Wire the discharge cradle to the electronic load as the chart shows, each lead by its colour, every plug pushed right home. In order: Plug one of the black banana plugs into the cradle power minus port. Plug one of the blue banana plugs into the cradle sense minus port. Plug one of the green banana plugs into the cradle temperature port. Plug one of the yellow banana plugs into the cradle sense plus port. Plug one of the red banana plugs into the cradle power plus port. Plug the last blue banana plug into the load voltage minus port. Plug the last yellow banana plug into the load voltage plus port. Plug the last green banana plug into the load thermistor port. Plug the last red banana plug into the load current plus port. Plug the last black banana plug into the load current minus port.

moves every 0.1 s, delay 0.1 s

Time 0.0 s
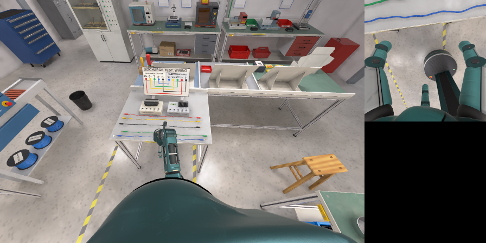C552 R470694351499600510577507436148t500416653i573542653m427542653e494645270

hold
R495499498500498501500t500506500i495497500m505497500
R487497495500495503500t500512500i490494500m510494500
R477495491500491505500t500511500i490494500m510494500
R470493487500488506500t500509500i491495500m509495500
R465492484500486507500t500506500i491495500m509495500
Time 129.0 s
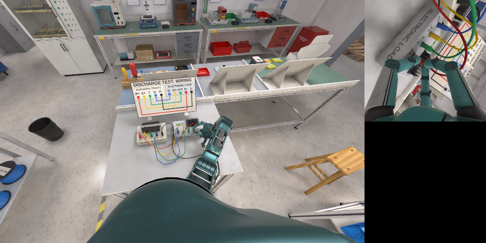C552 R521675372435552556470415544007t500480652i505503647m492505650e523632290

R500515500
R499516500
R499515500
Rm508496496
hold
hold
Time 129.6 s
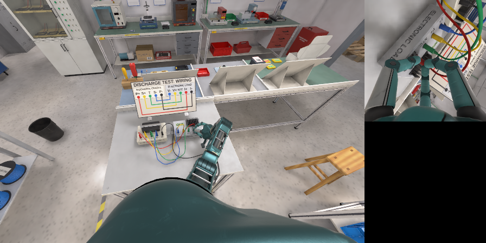C552 R522677373435551556470415543008t500480652i506503647m492505650e523632290

R500506500498500500500i514508506m488507503
R500501500499500500500i517510507m486508504
R500499501500500500500i519511507m485509504
Ri507504502m494504502
Ri499499499m501499500
Rm504498499
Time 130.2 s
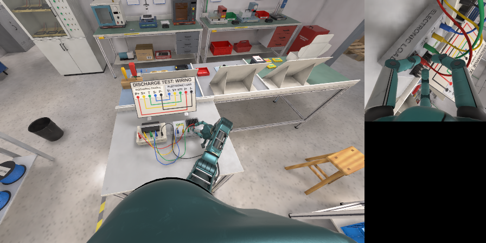C552 R521677371435551556470415543031t500479652i522513654m478513653e522632288

Ri497498499
hold
hold
hold
R508497492501500499500
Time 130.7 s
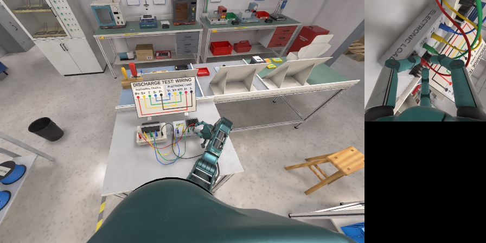C552 R521677371435551556470415543026t500479652i519511652m482511652e522632288

R517492484502501499500
R524483478504502498500
R527476476506502495500
R523480478505499490500
R515487484502496486500
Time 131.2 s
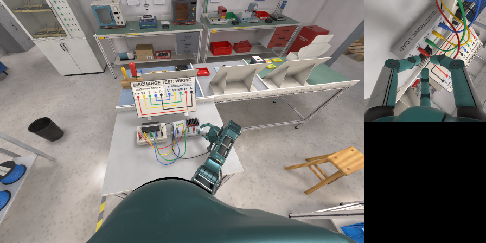C552 R532669362440551561465414538026t500479652i518511652m482511652e524637280

R508495490499493484500
R504502494497492484500
R504505495496492484500
R504505495496492484500
R503504495496492483500
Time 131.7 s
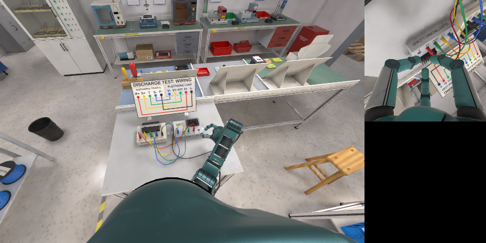C552 R537668357449568553440428534026t500479652i518511652m482511652e522637280

R503504495495492483500
R503504495494492484500
R503505494493492485500
R503506494492493485500
R503506494491493485500
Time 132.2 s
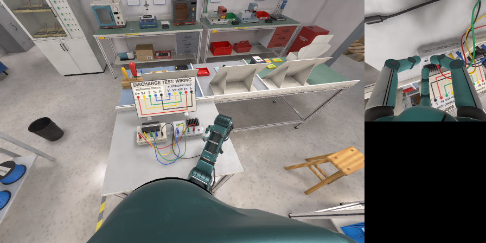C552 R539671353465586538416453529026t500479652i518511652m482511652e517638282

R503505494491493485500
R504505494492493484500
R504506494493493484500
R503506494493492484500
R503506493494492484500
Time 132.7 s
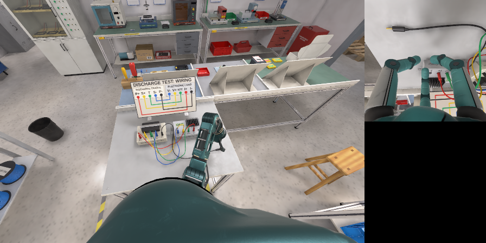C552 R542674350489597521404484521026t500479652i518511652m482511652e512639283

R503506493496492484500
R503506494496491483500
R502506494496491483500
R502506493496492484500
R503506493497492484500
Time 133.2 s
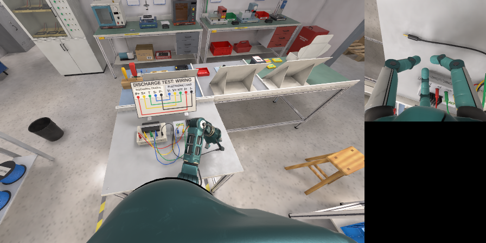C552 R545678346517598512401516505026t500479652i518511652m482511652e505642277

R503507494497491483500
R503507494496491484500
R503506493496492485500
R502506494497493486500
R502504496498494489500
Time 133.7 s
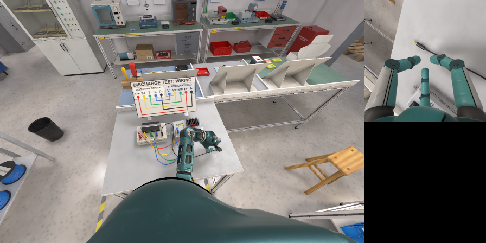C552 R547681342543590511411544488026t500479652i518511652m482511652e501645269

R502503497499496492500
hold
hold
hold
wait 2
R507506501
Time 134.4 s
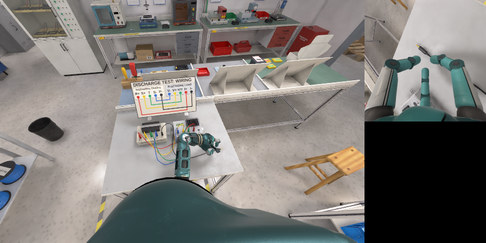C552 R548682341553584512418555482026t500479652i518511652m482511652e500646265

R515513503499500500500
R518520503
R516524503500501500500
R510521502
R504515501
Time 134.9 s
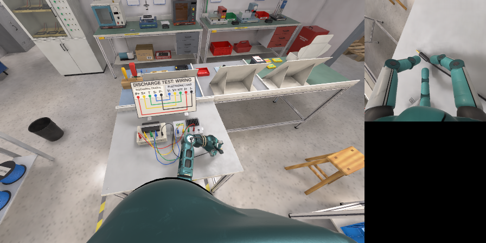C552 R555690342553584511418554482026t500479652i518511652m482511652e501646267

R501509500
hold
Ri500500501
Rm500500501
Ri493496501m507496501
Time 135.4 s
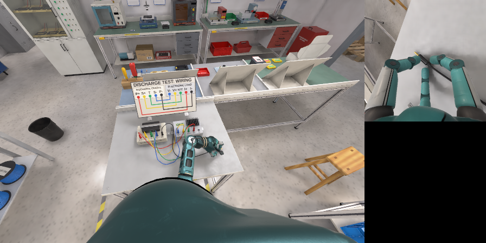C552 R556693343554584511418555483024t500479652i518510652m482510652e502645269

Ri488493495m512493495
R500505499i490494495m510494495
Ri497497498m503497497
Ri496498498m504498498
Ri495497498m505497498
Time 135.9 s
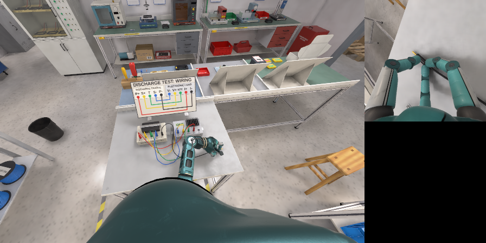C552 R556694342553584511418554482010t500480652i508505649m492505649e502645268

Ri494496497m507496497
Ri494496497
Ri493496497m507496497
Rm508496496
Ri492495496
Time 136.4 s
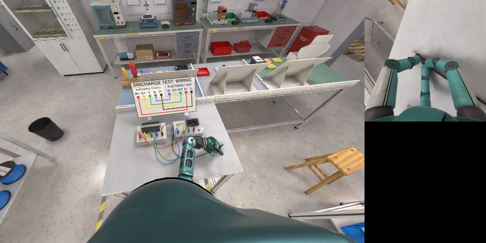C552 R556694342553584511418554482008t500480652i507504649m493504649e502645268

Rm508495496
hold
R500498500
R500488500
R500477500500500501500
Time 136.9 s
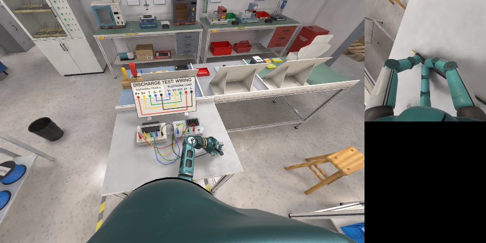C552 R556694342553584511418554482007t500480652i507504650m494504650e502645268

R499465502501502504500
R497458505502504507500
R495466508503505512500
R494479509504506515500
R495488510504508517500
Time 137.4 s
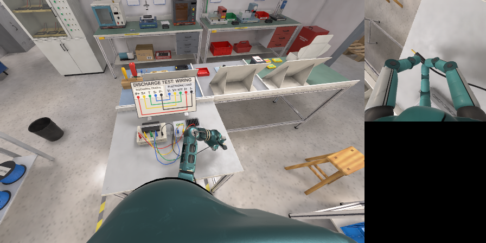C552 R554677344544589511412545488007t500480652i507504650m494503650e503644272

R495492510504508517500
R494493510504508517500
R494494509504508517500
R494494509504507517500
R494494510505507517500
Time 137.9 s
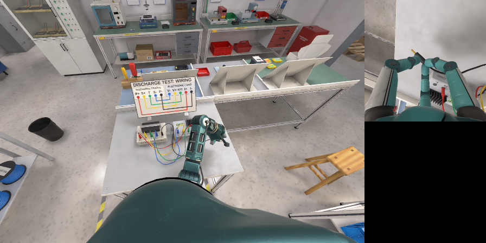C552 R550672349516598514401516504007t500480652i507504650m494503650e508640281

R494494510505508517500
R494494509504508516500
R494493509504507516500
R494494509505507517500
R494494509506507517500
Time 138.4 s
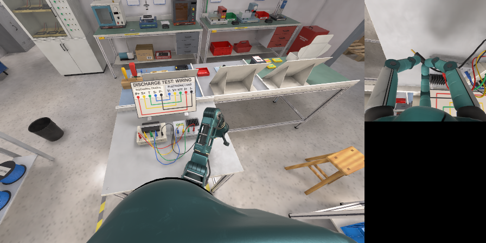C552 R546669355488597522403484518007t500480652i507504650m495503650e515635288

R494494509506507517500
R494495509506507516500
R494495509506508516500
R493495509506508517500
R493495509506507517500
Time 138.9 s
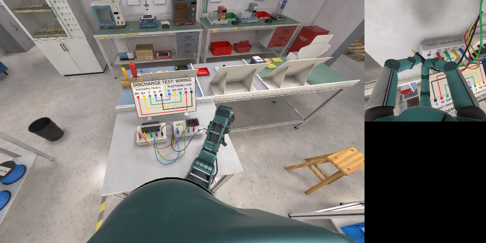C552 R542666360463586536416452527006t500480652i507504650m495503650e521632290

R494495508505507517500
R494495509504507517500
R494495509504507517500
R492497509504507517500
R489505512502506515500
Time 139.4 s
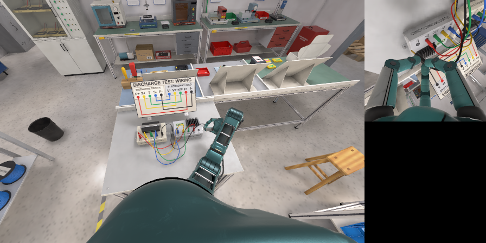C552 R537663366444567549440426532007t500480652i506504650m494503650e526630289

R486513515501505513500
R486516513500503508500
R489515509500501503500
R494509505500500501500
hold
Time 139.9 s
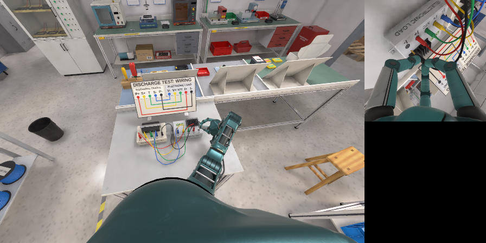C552 R531668372436554555458416534007t500480652i506504650m494503650e527629290

hold
hold
hold
hold
R501503499501500501500
R502506498502500502500
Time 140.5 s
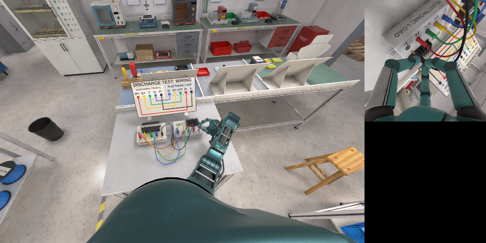C552 R530669373436554554459416534007t500480652i506504650m494503650e527629291

R502506498502501502500
R501506499502501502500
R500506502
R498505504
R499504503
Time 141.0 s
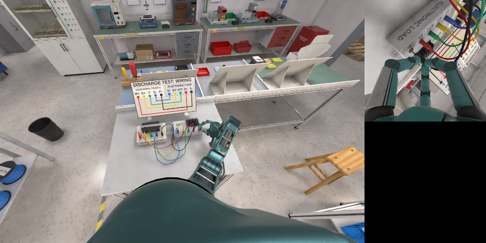C552 R531672372434550557462413532007t500480652i506504650m494503650e527630290

R500504500
Ri491495495
R500501499500500500500
R500501500
hold
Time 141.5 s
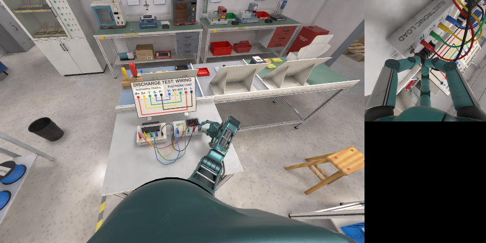C552 R531673373434550557462413532007t500480652i506504650m494503650e527630290

Ri491495496
R500503500
R500505500
R500508500
R500510500
